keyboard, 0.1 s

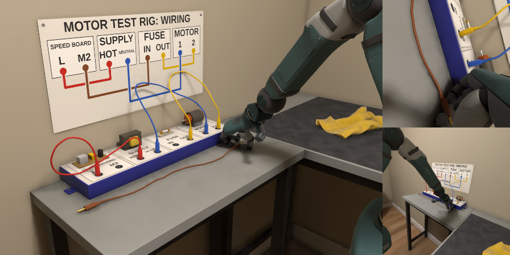R 147 460 1045, 20 90 38, -88 -1 48, 10, tips 18 29 106, 18 64 107, 6 43 73. Base. Camera 459, 0 35 94, 100 0 0

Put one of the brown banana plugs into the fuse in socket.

> a2 f1 s1 i1 q1 l1
